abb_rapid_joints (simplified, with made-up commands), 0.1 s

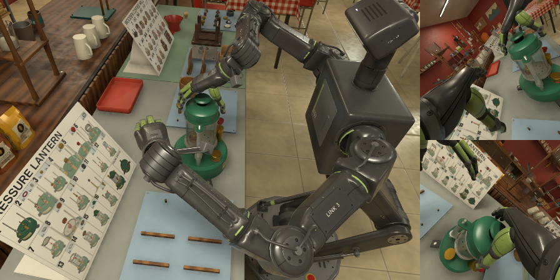R joints 112 18 -89 105 73 -90 87, 469 7 247, 3 0 -100, 100 -1 3, 96, tips 15 -19 120, 21 113 120, 4 113 122, -13 113 118, -28 108 100. L joints 78 49 -54 79 115 -69 -41, 564 189 244, 13 -35 -93, -36 85 -38, 96, tips 15 24 116, 21 -118 117, 4 -118 118, -12 -119 114, -28 -114 95. Torso joints 337. Base. Camera 411 702 808, 3 -71 -71, -99 -9 5
T_ROB_R: MoveAbsJ [112.0,18.3,-89.0,105.3,73.4,-90.4,87.2], v10, fine, tool0;
T_ROB_R: g_MoveTo 96.0;
T_ROB_R: Set_thumb [14.7,-18.9,119.6];
T_ROB_R: Set_index [20.8,112.6,120.0];
T_ROB_R: Set_middle [3.6,113.1,122.0];
T_ROB_R: Set_ring [-12.6,113.3,117.9];
T_ROB_R: Set_little [-27.7,108.3,99.5];
T_ROB_L: MoveAbsJ [78.0,48.6,-54.4,79.0,115.0,-68.8,-41.0], v10, fine, tool0;
T_ROB_L: g_MoveTo 96.0;
T_ROB_L: Set_thumb [15.5,24.0,116.2];
T_ROB_L: Set_index [20.7,-118.0,117.0];
T_ROB_L: Set_middle [4.4,-118.1,118.0];
T_ROB_L: Set_ring [-12.2,-119.0,114.1];
T_ROB_L: Set_little [-27.6,-114.3,94.8];
Set_torso [336.6];
Set_base [0.0,0.0,0.0];

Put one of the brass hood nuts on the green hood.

T_ROB_R: MoveAbsJ [113.8,18.0,-87.1,103.3,75.6,-91.8,85.1], v150, fine, tool0;
T_ROB_R: Set_thumb [14.8,-19.0,119.5];
T_ROB_R: Set_index [20.7,113.3,119.9];
T_ROB_R: Set_middle [3.7,113.2,122.0];
T_ROB_R: Set_ring [-12.5,112.9,117.7];
T_ROB_R: Set_little [-28.6,110.8,97.4];
T_ROB_L: Set_thumb [15.5,24.2,116.1];
T_ROB_L: Set_index [20.6,-118.0,116.4];
T_ROB_L: Set_middle [4.4,-118.3,118.0];
T_ROB_L: Set_ring [-12.2,-119.2,114.1];
T_ROB_L: Set_little [-27.9,-115.7,93.5];
Set_base [0.1,0.0,0.0];
